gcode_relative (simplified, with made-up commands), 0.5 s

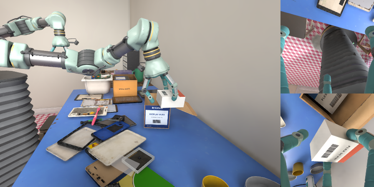R 395 -772 163, 22 -24 -94, 60 -73 33, 80, tips 0 -48 146, 42 24 146, -42 24 146. L 448 -69 247, 0 0 -100, 0 -100 0, 142, tips 0 82 147, 71 -41 147, -71 -41 147. Camera -123 -972 340, 82 49 -30, 51 -86 2

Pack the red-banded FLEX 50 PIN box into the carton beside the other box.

T1 G91 G1 X69.2 Y69.1 Z7.0 A3.3 B-3.2 C-7.1 S64.9
T1 M100 (index) -1.4 0.5 -0.2
